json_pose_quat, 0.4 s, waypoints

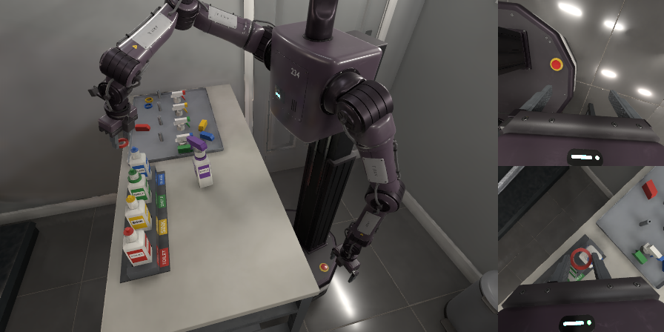R 623 -212 1074, 20 -25 -95, -77 -63 0, 40. L -57 280 445, -1 0 -100, 0 100 0, 110. Base. Camera 570 601 1625, -33 -65 -69, -89 45 0
{"right": {"position": [0.623, -0.212, 1.074], "rotation": [0.070, 0.892, -0.423, 0.143], "gripper": 0.040}, "left": {"position": [-0.057, 0.280, 0.445], "rotation": [0.007, 0.000, -1.000, 0.001], "gripper": 0.110}, "base": [0.000, 0.000, 0.000]}

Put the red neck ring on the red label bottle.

{"right": {"position": [0.622, -0.210, 1.075], "rotation": [0.069, 0.892, -0.423, 0.144], "gripper": 0.001}, "left": {"position": [-0.058, 0.281, 0.445], "rotation": [0.006, 0.000, -1.000, 0.001]}, "base": [0.010, 0.048, 0.220]}
